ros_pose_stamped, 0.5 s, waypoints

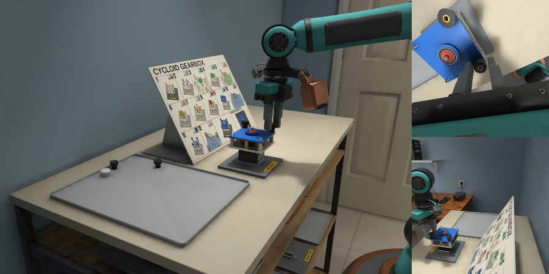R 470 257 117, 0 1 -100, -14 -99 -1, 28. Base. Camera -6 1088 399, 62 -72 -32, -76 -65 0
pose: {position: {x: 0.4699, y: 0.2570, z: 0.1167}, orientation: {x: -0.998, y: 0.069, z: -0.002, w: 0.005}}
gripper: {position: 0.0279}
base: {forward: 0.0000, left: 0.0000, turn_left: 0.000}

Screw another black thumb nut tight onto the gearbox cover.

pose: {position: {x: 0.4701, y: 0.2570, z: 0.1166}, orientation: {x: -1.000, y: 0.031, z: -0.003, w: 0.002}}
gripper: {position: 0.0000}
